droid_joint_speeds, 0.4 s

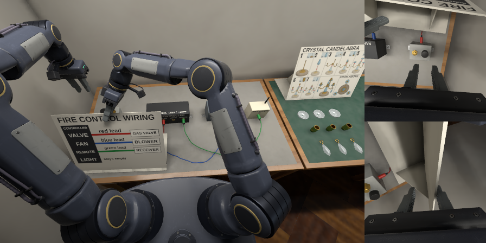R joints -29 69 23 54 5 71 -39, 414 267 1050, -44 50 -75, -87 -1 50, 42. L joints 7 29 -6 72 -17 75 -9, 525 370 1092, 0 0 -100, 0 100 0, 27. Torso joints 574. Base. Head -4 58. Camera 42 -2 1573, 53 -4 -85, -7 -100 0

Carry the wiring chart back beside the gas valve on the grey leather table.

[0.05, -0.22, 0.00, -0.13, -0.02, 0.29, 0.01, 0.62, 0.00, 0.00, 0.00, 0.00, 0.00, 0.00, 0.00, 0.76, 0.000, 0.000, 0.000, 0.000, 0.00, 0.00]
